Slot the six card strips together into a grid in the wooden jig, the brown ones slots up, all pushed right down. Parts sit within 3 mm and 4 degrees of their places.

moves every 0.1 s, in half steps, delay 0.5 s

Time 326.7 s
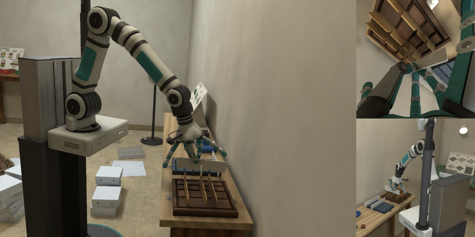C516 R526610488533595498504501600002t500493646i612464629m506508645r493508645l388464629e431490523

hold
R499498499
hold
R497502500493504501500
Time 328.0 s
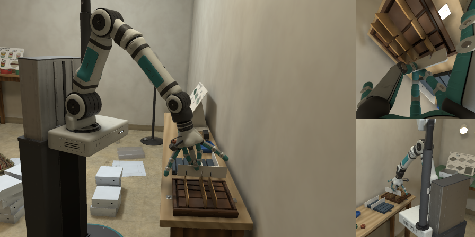C516 R527615486533594493500508600002t500493646i612464629m506508645r493508645l388464629e434491521

R499520499
R499514499
R497510500
R497510500
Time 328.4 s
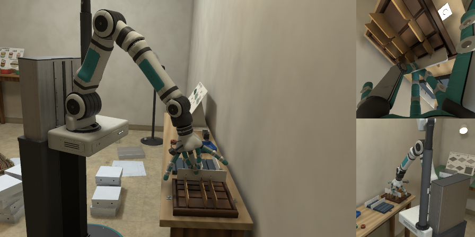C516 R526620486533594493500508600002t500493646i612464629m506508645r493508645l388464629e437492520

R499510499
R499506499
R497502500
hold
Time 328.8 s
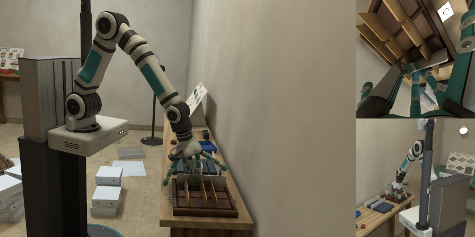C516 R527624486533594493500508600002t500493646i612464629m506508645r493508645l388464629e440493519

hold
hold
Rt500496500m502502500r498502500
hold
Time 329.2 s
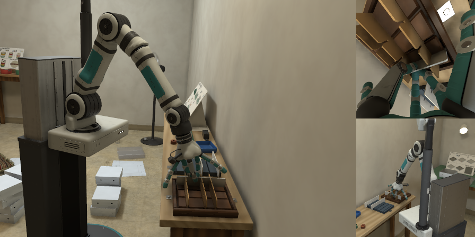C516 R527626486533594493500508600002t500493646i612464629m506508645r493508645l388464629e441494519

Rt500496500m502502500r498502500
Rt500496500m502503500r499503500
Rt500496501m501502501r499502501
Rt500497500r500501501
Rm499500501r501499501
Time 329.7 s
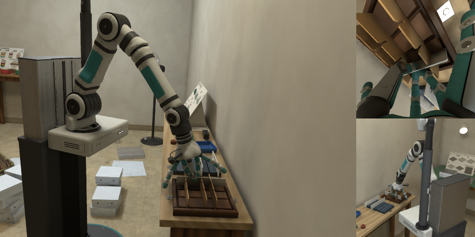C516 R526626486533594493500508600006t500491646i612464629m507509645r492509645l388464629e441494519

Rm499500501r501499501
hold
hold
R500484500
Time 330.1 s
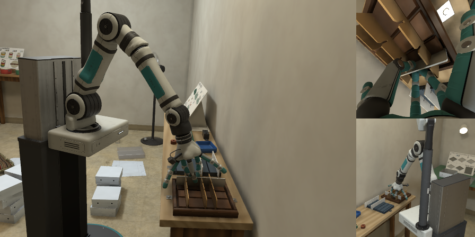C516 R526626486533594493500508600013t500486647i612464629m509512646r491512646l388464629e441494519

R499468501503502500500
R501452513510512499500
R503446524520524501500
R507458543532542503500r500501500
R510476558542556507500
R514486566545564513500
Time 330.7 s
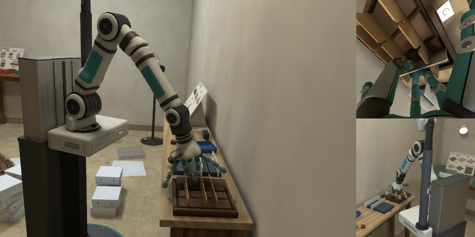C516 R527624486533594493500507600012t500486646i612464629m508512647r492511647l388464629e439493519

R513490567545566519500
R513492567540566526500
R514492569535566533500
R514494569530566535500
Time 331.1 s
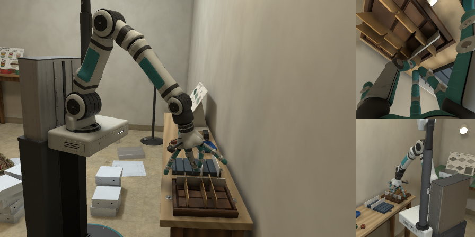C516 R528615493531595503524489596012t500486646i612464629m508512647r492511647l388464629e435491522

R513496567523566536500
R512502563515562537500
R512510557510556537500
R508524541505542526500
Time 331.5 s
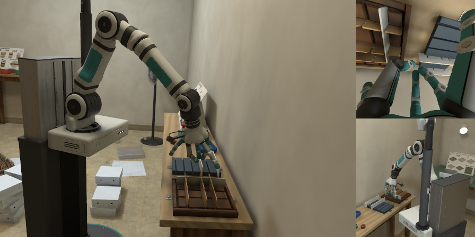C516 R531613509521596519570472566012t500486646i612464629m508512647r492512647l388464629e441493523

R503534524501524516500
R498530510501512507500
R500518503
R500506500500502500500
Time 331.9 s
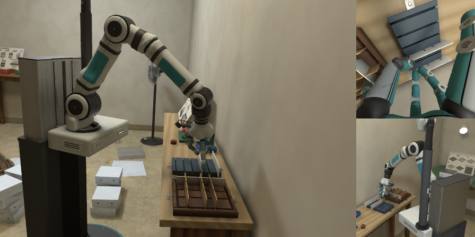C516 R534613523505596527597489522012t500486646i612464629m508512647r492512647l388464629e449497525

R497500500
hold
hold
R499510499
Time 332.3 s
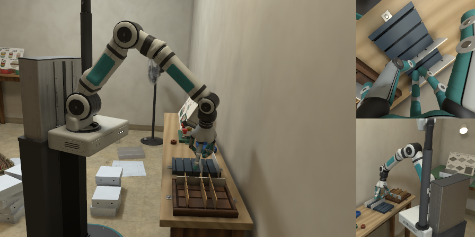C516 R535620528499596528600500505012t500486646i612464629m508512647r492512647l388464629e454500525

R499520499
R499524499
R499520499
R497514500
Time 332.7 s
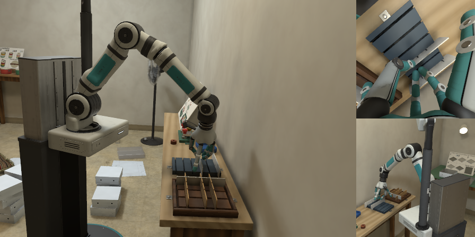C516 R535620528499596527600500504012t500486646i612464629m508512647r492512647l388464629e454500525

R497508500
hold
hold
hold
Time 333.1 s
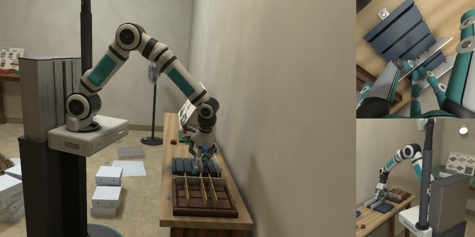C516 R535625528499596527600500504012t500486646i612464629m508512647r492512647l388464629e457502525

Rt500505499m497495497r503495497
hold
Rt500506499m497495497
Rt500506498m497496498r503497498
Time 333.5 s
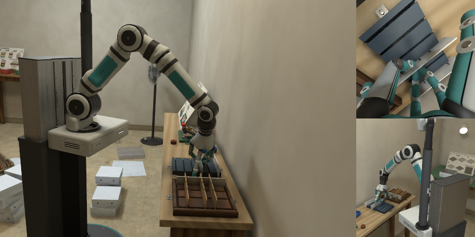C516 R535626528499596527600500504012t500486646i612464629m508512647r492512647l388464629e457502525

Rt500506498m496497498r503497498
Rt500506498m496497498
Rt500506498m496496497
Rt500507497m496496497
Rr504497498
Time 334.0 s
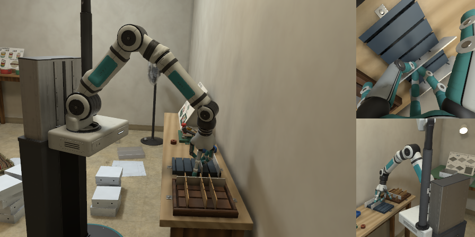C516 R535626528499596527600500504004t500491646i612464629m507508645r493508645l388464629e457502525

hold
hold
R497486497
R497470497500502500500
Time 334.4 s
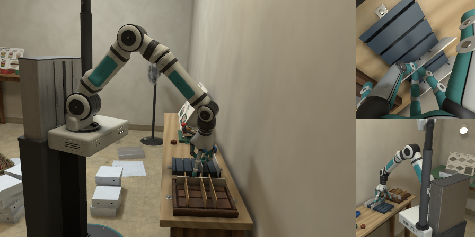C516 R535626528499596527600500504003t500493646i612464629m506508645r493508645l388464629e457502525

R495448486500512500500
R491436470500524500500
R489440447500542500500
R486454431500560500500
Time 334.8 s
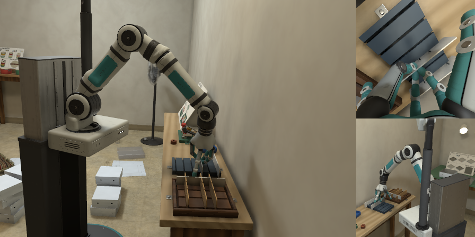C516 R535625528499596527600500504003t500493646i612464629m506508645r493509645l388464629e457502525

R484466420500568500500
R484474417499572499500
R485482416499574499500
R485488416500574500500
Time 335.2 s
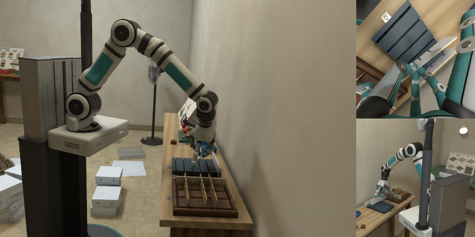C516 R534614522504596527599500486003t500493646i612464629m506508645r493509645l388464629e449497524

R484494417500572500500
R485498419499570499500
R486502423499568499500
R486506429499562499500
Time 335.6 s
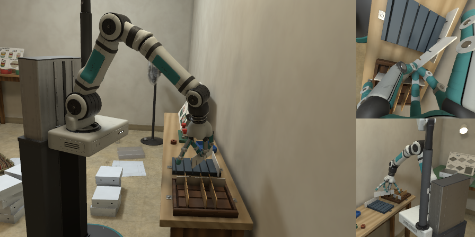C516 R531608504518596521577500437003t500493646i612464629m506508645r493509645l388464629e440493521

R488510443500550500500
R492514459500538500500
R495514477497522500500
R496512490497510500500
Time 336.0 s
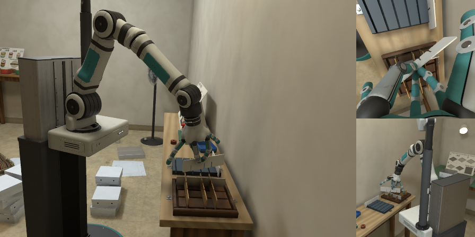C516 R529608486526596509534500406003t500493646i612464629m506508645r493509645l388464629e436492519

hold
hold
R497498500
hold
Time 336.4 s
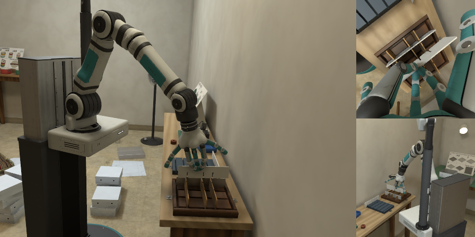C516 R527611477527596501505500400003t500493646i612464629m506508645r493509645l388464629e437493517

hold
R499500499504500502500
R500504500510500502500
R499508499507500502500
R497510500
R497512500
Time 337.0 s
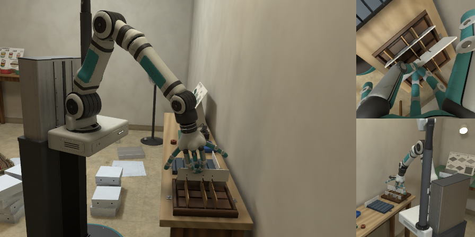C516 R527612476527596500504499400003t500493646i612464629m506508645r493509645l388464629e437493516

R497514500
R497520500
R499524501
R499526501
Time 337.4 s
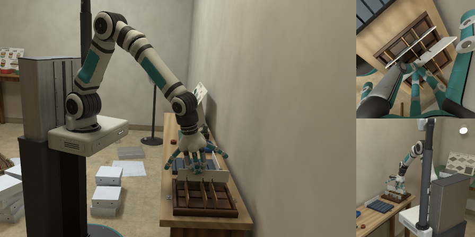C516 R527613476526596504504503400003t500493646i612464629m506508645r493509645l388464629e439494515

R497524500
R499520499
R499514499
R497512500
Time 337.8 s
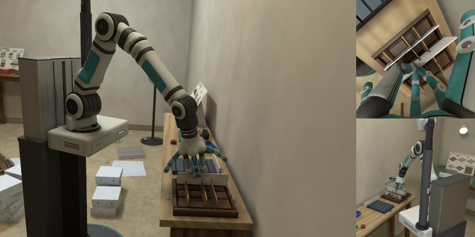C516 R527617476526596504504503400003t500493646i612464629m506508645r493509645l388464629e441495514

R497510500
R499508499
R499506499
hold
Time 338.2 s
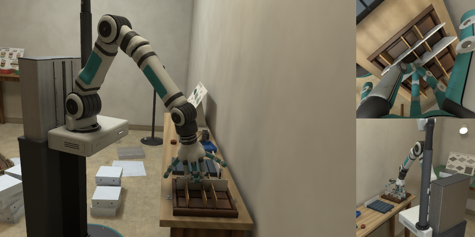C516 R527623476526596504504503400003t500493646i612464629m506508645r493509645l388464629e443497512

R499500501
hold
hold
Rt500496500m502502500r498502500
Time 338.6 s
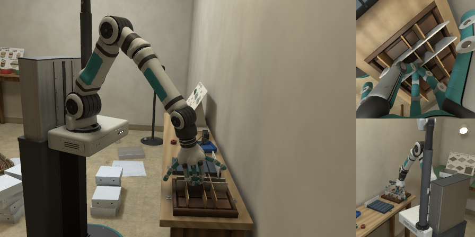C516 R527625476526596504504503400003t500493646i612464629m506508645r493509645l388464629e444497512

hold
Rt500496500m502502500
Rt500496500m501503500r498503500
R497498500t500496501m501502501r499502501
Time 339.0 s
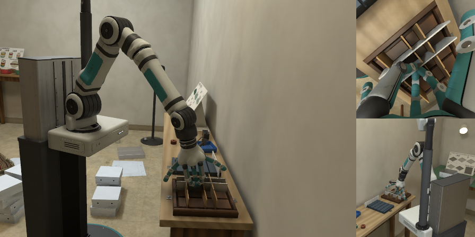C516 R527625476526596504504503400003t500493646i612464629m506508645r493509645l388464629e445497512

Rr500501501
Rm500500501
hold
hold
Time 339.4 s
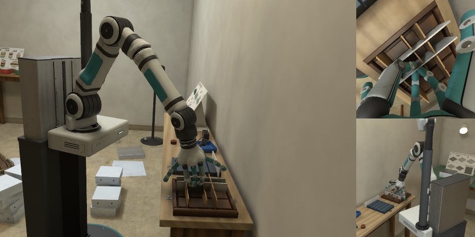C516 R527626476526596504504503400009t500489646i612464629m508510645r492510645l388464629e445497512

R499486499
R499470501500498500500
R505456517494490500500
R511450536487478498500
R520460560479462498500
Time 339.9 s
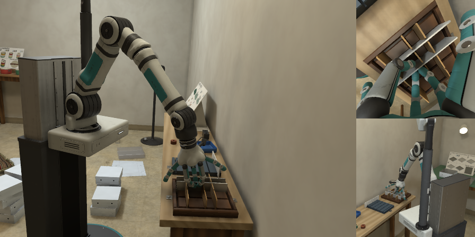C516 R527626476526596504504503400013t500486647i612464629m509511646r491512646l388464629e444497512

R528476578472450499500
R533486589466444504500
R533488592464442508500
R534490593465442513500
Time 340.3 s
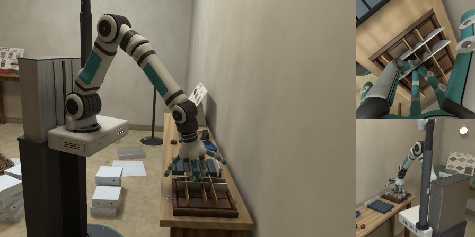C516 R529617480526596502512499401012t500486647i612464629m508511646r491512646l388464629e440494516

R533492592467442514500
R534494591468442518500
R534494591469444526500
R534498591473444530500
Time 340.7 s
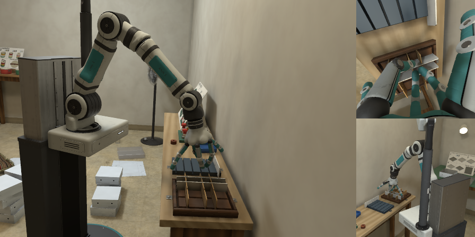C516 R536614498525596489551477417012t500486647i612464629m508511646r491512646l388464629e440493525

R532504588476446533500
R529514579480452532500
R525522569485458530500
R519526553490466525500
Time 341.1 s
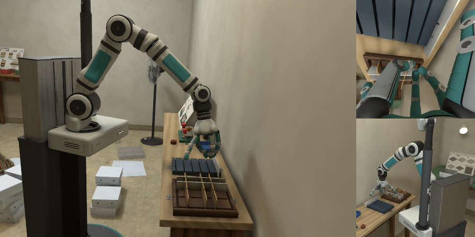C516 R544612518518595475584472454012t500486647i612464629m508511646r491512646l388464629e448496534

R514524539495476518500
R506518521498486510500
R501512510500494506500
R499506501
